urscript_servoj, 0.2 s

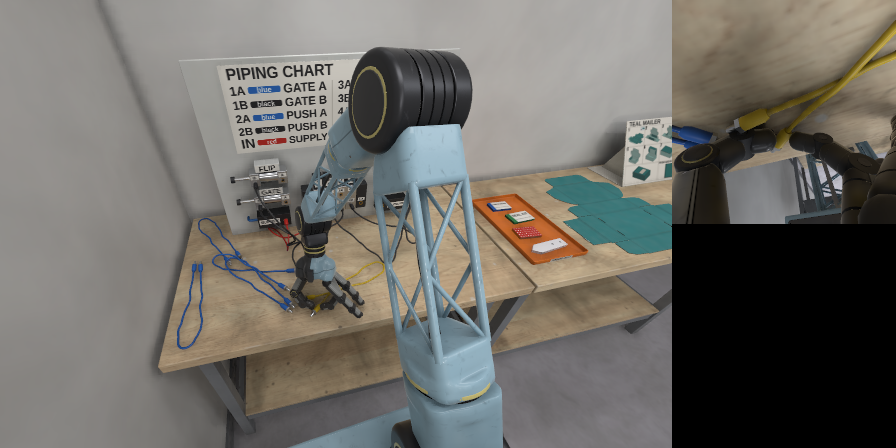R joints 3 31 12 119 2 52 124, 511 94 8, -37 8 -92, -42 -90 9, 14, tips 0 -21 159, 30 124 157, 0 16 160, -30 124 157. Torso joints 468. Base. Head -16 40. Camera 22 180 749, 74 -21 -64, -28 -96 0
servoj([0.0494, 0.5345, 0.2167, 2.0827, 0.0328, 0.9036, 2.1561])
rq_move(232)
set_thumb([0.000, -0.021, 0.159])
set_index([0.030, 0.124, 0.157])
set_middle([0.000, 0.016, 0.160])
set_ring([-0.030, 0.124, 0.157])
set_torso([0.468])
set_base([0.000, 0.000, 0.0000])
set_head([-0.2810, 0.6981])

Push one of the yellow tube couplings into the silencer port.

servoj([0.0485, 0.5377, 0.2160, 2.0822, 0.0324, 0.9015, 2.1568])
rq_move(255)
set_thumb([0.000, -0.013, 0.153])
set_index([0.030, 0.121, 0.160])
set_middle([0.000, 0.003, 0.152])
set_ring([-0.030, 0.121, 0.160])
